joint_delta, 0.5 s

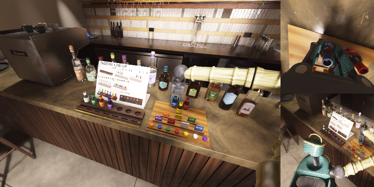R joints 116 65 56 104 98 78 -111, 708 -443 60, -1 0 -100, -57 -82 1, 35. Torso joints 672. Base. Head -16 36. Camera 135 -25 616, 78 -22 -59, -27 -96 0

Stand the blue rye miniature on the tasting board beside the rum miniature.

R509445511530521497576489 B500500500
